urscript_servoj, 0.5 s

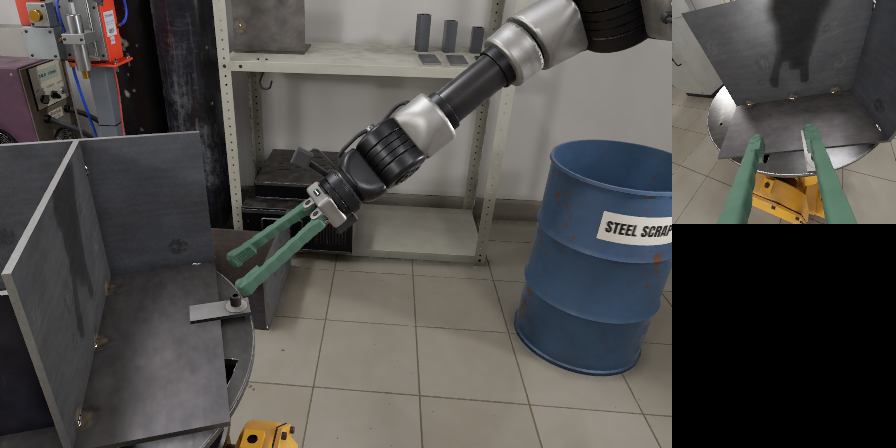R joints 55 90 53 79 -132 -4 -132, 758 -158 724, 75 35 -56, 43 -90 1, 56. Torso joints 178. Camera 575 433 1129, 8 -87 -48, -100 -10 1
servoj([0.9587, 1.5665, 0.9264, 1.3737, -2.3089, -0.0732, -2.3074])
rq_move(108)
set_torso([0.178])

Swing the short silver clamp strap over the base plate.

servoj([1.0842, 1.4958, 0.9495, 1.5527, -2.3167, -0.0387, -2.3193])
rq_move(1)
